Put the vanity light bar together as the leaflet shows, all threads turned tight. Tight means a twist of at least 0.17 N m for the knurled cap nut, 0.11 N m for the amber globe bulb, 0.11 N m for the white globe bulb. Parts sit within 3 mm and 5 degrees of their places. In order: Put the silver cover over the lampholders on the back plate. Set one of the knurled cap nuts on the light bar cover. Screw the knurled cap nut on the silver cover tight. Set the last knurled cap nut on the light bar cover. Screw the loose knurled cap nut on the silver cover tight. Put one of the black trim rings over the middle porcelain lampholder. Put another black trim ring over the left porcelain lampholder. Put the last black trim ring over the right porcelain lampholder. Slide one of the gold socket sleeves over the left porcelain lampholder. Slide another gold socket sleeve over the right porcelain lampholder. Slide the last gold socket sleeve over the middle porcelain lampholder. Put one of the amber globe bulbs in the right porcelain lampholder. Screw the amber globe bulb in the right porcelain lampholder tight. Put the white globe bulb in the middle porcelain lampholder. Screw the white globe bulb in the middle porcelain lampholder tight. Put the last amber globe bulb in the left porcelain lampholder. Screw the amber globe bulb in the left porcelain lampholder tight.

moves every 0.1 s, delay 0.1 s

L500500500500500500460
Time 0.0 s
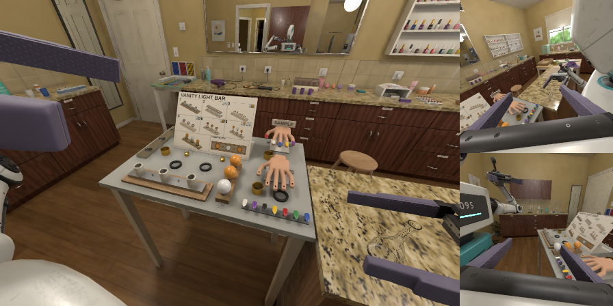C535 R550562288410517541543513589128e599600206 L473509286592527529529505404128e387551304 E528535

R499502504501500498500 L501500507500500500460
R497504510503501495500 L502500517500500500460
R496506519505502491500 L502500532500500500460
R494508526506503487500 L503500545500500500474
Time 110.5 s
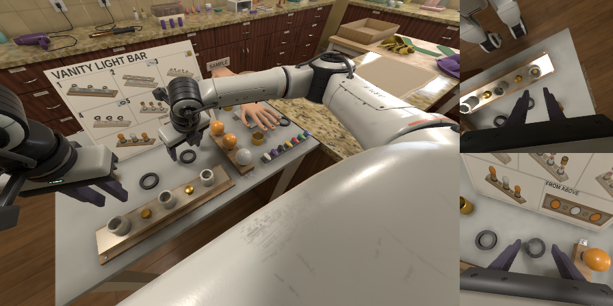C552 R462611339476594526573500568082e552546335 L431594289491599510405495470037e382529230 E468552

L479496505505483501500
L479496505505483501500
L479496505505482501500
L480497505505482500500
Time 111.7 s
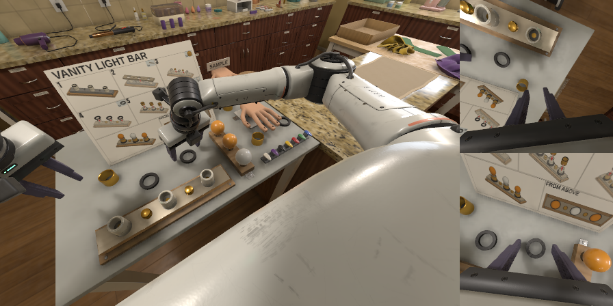C552 R462611340476593526573500568082e552546335 L405589296479595523452510413037e377530217 E468552

L492499502503494500500
Le500497499
hold
L500500500500500500500
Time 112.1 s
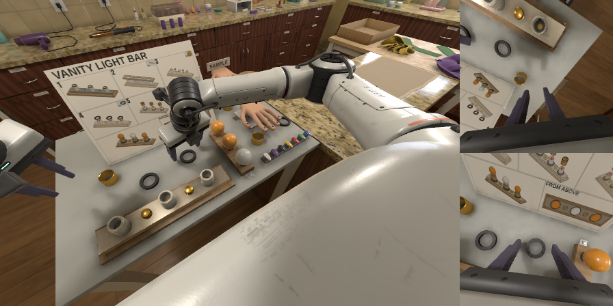C552 R462611340476593526573500568082e552546335 L400589296476594525463515408037e376530216 E468552

hold
L500500500
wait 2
R501507500
R501514499
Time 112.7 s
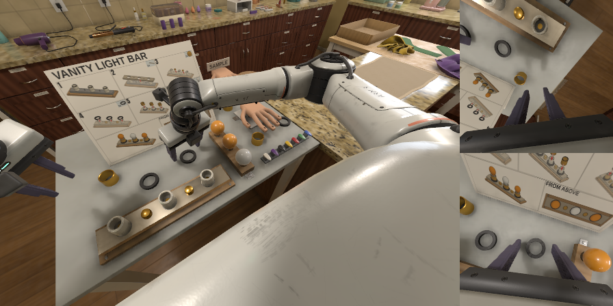C552 R462611340476593526573500568082e552546335 L400589297476594525463515408037e376529216 E468552

R501514500
R500510500
R500506500
R500502500
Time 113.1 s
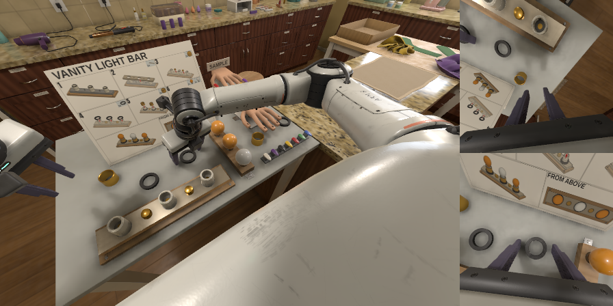C552 R462617339476594526573500568082e552549335 L400589297476594525463515408037e376529216 E468552

hold
R500500500500500500469
hold
hold
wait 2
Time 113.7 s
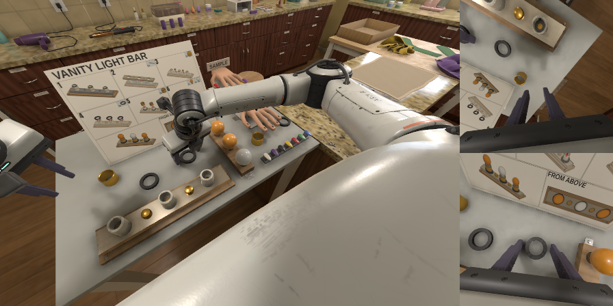C552 R462617339476594526573500568063e552549335 L400589297476594525463515408037e376529216 E468552

hold
hold
R500500500500500500493
R500500500500500500504
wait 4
R500490500500499500500
R500479498499497500500e501486502
R499468491499493499500
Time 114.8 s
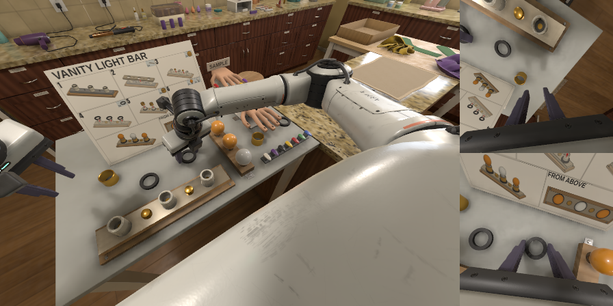C552 R462616339476593526573500569057e552548335 L400589296476594525463515408037e376529216 E468552

R498462482499488499500
R497464471499485499500
R496470461499485499500
R495479454500485500500
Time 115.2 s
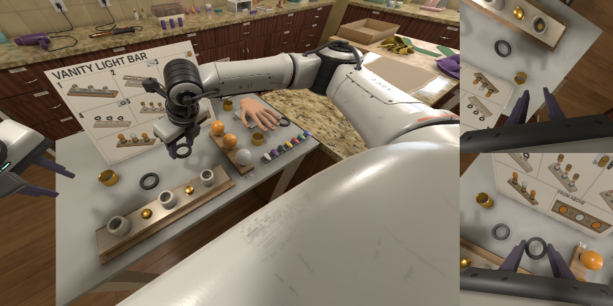C552 R461600332473594520560500580057e552541336 L400589297476594525463515408037e376529216 E468552

R494486451500485500500
R494491450500485500500
R495495451499485500500
R496500456499486501500
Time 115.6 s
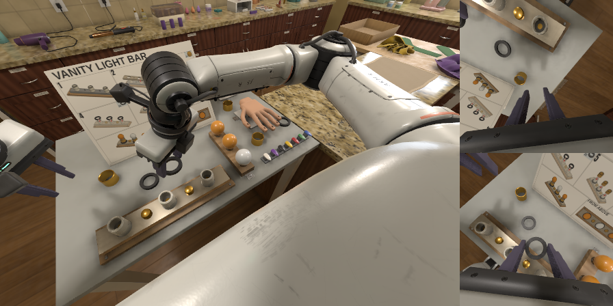C552 R459594313469594515543500590057e546537336 L400589296476594525463515408037e376529216 E468552

R496504464500489501500
R497508477500492501500e490501498
R499509488500495500500
R500506495
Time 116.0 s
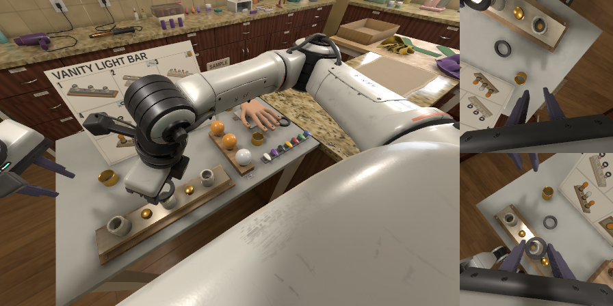C552 R457594296466594509526500597057e539538335 L400589297476594525463515408037e376529216 E468552

hold
hold
hold
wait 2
R500507501500499500500
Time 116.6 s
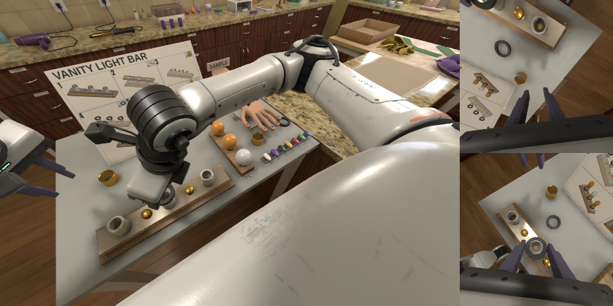C552 R457596294466594508523500597057e539539335 L400589297476594525463515408037e376529216 E468552

R500513501
R500516501
R499516500500500501500
R500516500
